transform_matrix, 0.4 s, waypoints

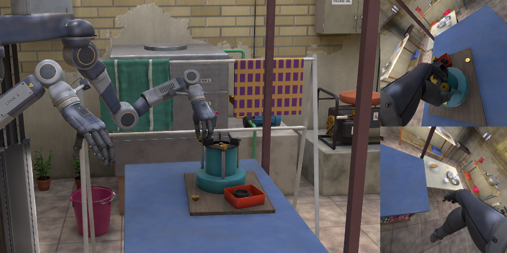R 463 -203 331, 0 0 -100, 100 0 0, 96, tips 15 -12 123, 21 106 124, 4 106 125, -13 107 122, -28 104 102. L 423 493 200, -1 0 -100, -84 54 0, 31, tips 15 -24 124, 24 -70 125, 6 -70 125, -10 -39 63, -21 -39 57. Base. Camera 1268 -1162 735, -46 85 -26, 88 48 -1
right matrix: 0.000 1.000 -0.003 0.463 1.000 0.000 -0.001 -0.203 -0.001 -0.003 -1.000 0.331; gripper: 0.096; thumb: 0.015 -0.012 0.123; index: 0.021 0.106 0.124; middle: 0.004 0.106 0.125; ring: -0.013 0.107 0.122; little: -0.028 0.104 0.102
left matrix: -0.536 -0.844 -0.006 0.423 -0.844 0.536 -0.004 0.493 0.006 0.003 -1.000 0.200; gripper: 0.031; thumb: 0.015 -0.024 0.124; index: 0.024 -0.070 0.125; middle: 0.006 -0.070 0.125; ring: -0.010 -0.039 0.063; little: -0.021 -0.039 0.057
base: 0.000 0.000 0.000

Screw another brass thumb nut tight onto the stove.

right matrix: 0.000 1.000 -0.001 0.462 1.000 0.000 0.000 -0.204 0.000 -0.001 -1.000 0.331
left matrix: 0.310 -0.951 -0.004 0.424 -0.951 -0.310 -0.002 0.492 0.001 0.005 -1.000 0.200; thumb: 0.015 -0.024 0.125; middle: 0.006 -0.069 0.125; ring: -0.010 -0.039 0.065; little: -0.021 -0.039 0.059
